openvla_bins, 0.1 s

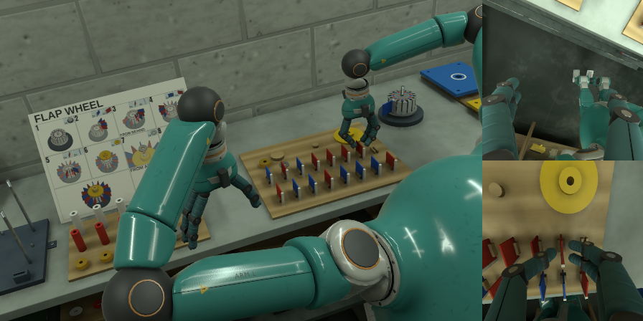R 328 -54 1269, 18 79 58, 94 -31 13, 18, tips 0 -18 145, 12 17 146, -12 17 147. L -34 110 851, 13 81 57, 81 -42 41, 126, tips 0 75 145, 12 -74 147, -12 -74 147. Base. Camera 777, -13 -81 -57

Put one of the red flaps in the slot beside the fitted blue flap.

128 129 129 128 128 128 36 128 128 128 128 128 128 128 128 128 128 128 128 128 128 128 255 128 128 128 128 128 128 128 128 128 128 128 128
